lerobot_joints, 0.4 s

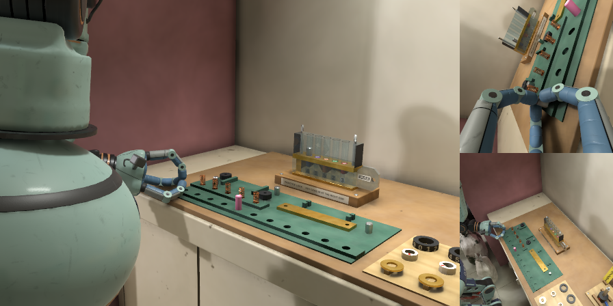R joints -57 74 116 -95 85 13, 337 173 27, 85 -48 -23, -20 10 -97, 7, tips 0 -7 131, 12 6 132, -13 6 132. Torso joints 275. Base. Camera -265 -565 341, 68 68 -26, 71 -70 1
{"j1.pos": -57.0, "j2.pos": 74.0, "j3.pos": 115.5, "j4.pos": -95.0, "j5.pos": 84.5, "j6.pos": 13.0, "grip.pos": 5, "thumb_x.pos": 0.0, "thumb_y.pos": -6.9, "thumb_z.pos": 131.3, "index_x.pos": 12.4, "index_y.pos": 6.3, "index_z.pos": 131.8, "middle_x.pos": -12.8, "middle_y.pos": 6.4, "middle_z.pos": 132.3, "t1.pos": 274.7, "forward.pos": 0.0, "left.pos": 0.0, "turn_left.pos": 0.0}

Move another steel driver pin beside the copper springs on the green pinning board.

{"j1.pos": -57.0, "j2.pos": 74.0, "j3.pos": 115.5, "j4.pos": -95.0, "j5.pos": 84.6, "j6.pos": 12.9, "grip.pos": 18, "thumb_x.pos": 0.0, "thumb_y.pos": -17.7, "thumb_z.pos": 132.2, "index_x.pos": 18.8, "index_y.pos": 10.9, "index_z.pos": 132.2, "middle_x.pos": -20.4, "middle_y.pos": 12.4, "middle_z.pos": 132.9, "t1.pos": 274.7, "forward.pos": -0.1, "left.pos": 0.0, "turn_left.pos": 0.0}
